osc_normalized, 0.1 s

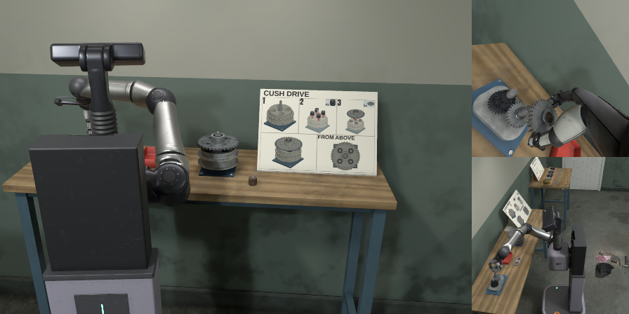R 500 149 961, -1 0 -100, 99 -15 -1, 63, tips 12 3 105, 20 78 106, 6 78 105, -9 36 47. Base. Camera -1062 -283 1515, 92 -4 -39, -4 -100 1

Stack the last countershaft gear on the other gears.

[0.012, 0.014, -0.021, 0.000, 0.000, 0.000, -0.19, 0.000, 0.000, 0.000, 0.000, 0.000, 0.000, 0.000, 0.000, 0.000, 0.000, 0.000, 0.000, 0.000, 0.000, 0.000]
